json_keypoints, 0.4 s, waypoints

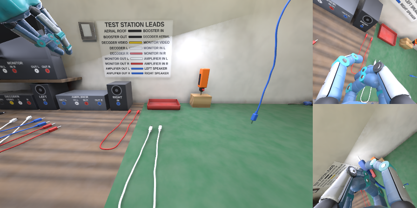R 562 -351 1430, 83 -4 -56, -56 2 -83, 0, tips 0 15 99, 10 0 122, 0 -15 76, -10 0 121. L 472 244 1099, 62 -22 -75, 70 -26 66, 0, tips 0 -15 99, 15 0 123, 0 16 75, -15 0 123. Base. Head 0 20. Camera 170 0 1060, 94 0 -35, 0 -100 0
{"right": {"points": [462.4, -346.3, 1497.2, 567.6, -350.9, 1438.6, 556.4, -350.6, 1422.0], "thumb": [0.0, 15.0, 99.4], "index": [10.1, 0.0, 121.7], "middle": [0.0, -15.3, 75.9], "ring": [-9.8, 0.0, 120.9]}, "left": {"points": [397.5, 271.2, 1188.5, 479.2, 241.6, 1105.1, 465.2, 246.8, 1091.9], "thumb": [0.0, -14.8, 99.2], "index": [14.8, 0.0, 123.3], "middle": [0.0, 15.7, 75.4], "ring": [-14.8, 0.0, 123.3]}, "base": [0.0, 0.0, 0.000], "head": [0.002, 0.352]}

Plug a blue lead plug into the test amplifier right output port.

{"right": {"points": [426.8, -332.0, 1507.2, 532.7, -332.2, 1449.9, 521.8, -332.3, 1433.2], "thumb": [0.0, 23.7, 85.3], "index": [-7.5, 0.0, 111.0], "middle": [0.0, -17.4, 79.7], "ring": [6.8, 0.0, 110.7]}, "left": {"points": [397.4, 271.3, 1188.6, 479.1, 241.7, 1105.2, 465.1, 246.9, 1092.0], "thumb": [0.0, -23.2, 85.0], "index": [15.3, 0.0, 122.7], "middle": [0.0, 17.3, 79.3], "ring": [-15.3, 0.0, 122.7]}}
